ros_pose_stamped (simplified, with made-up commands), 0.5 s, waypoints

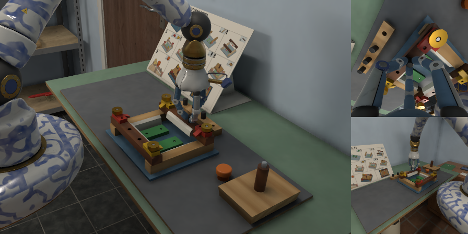R 529 -34 91, 0 -1 -100, -98 -18 0, 11, tips 0 -13 146, 12 7 146, -12 6 147. Base. Camera 1 -744 609, 48 71 -51, 84 -54 3
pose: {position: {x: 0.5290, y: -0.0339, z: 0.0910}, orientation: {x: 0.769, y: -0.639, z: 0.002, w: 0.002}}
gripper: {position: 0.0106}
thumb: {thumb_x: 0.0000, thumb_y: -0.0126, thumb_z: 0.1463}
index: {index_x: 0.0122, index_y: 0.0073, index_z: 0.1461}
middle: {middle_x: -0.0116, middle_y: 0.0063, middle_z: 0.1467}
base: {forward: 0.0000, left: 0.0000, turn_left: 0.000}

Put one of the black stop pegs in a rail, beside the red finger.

pose: {position: {x: 0.5290, y: -0.0338, z: 0.0875}, orientation: {x: 0.769, y: -0.639, z: 0.003, w: 0.002}}
gripper: {position: 0.0153}
thumb: {thumb_x: 0.0000, thumb_y: -0.0147, thumb_z: 0.1463}
index: {index_x: 0.0148, index_y: 0.0087, index_z: 0.1462}
middle: {middle_x: -0.0142, middle_y: 0.0078, middle_z: 0.1468}
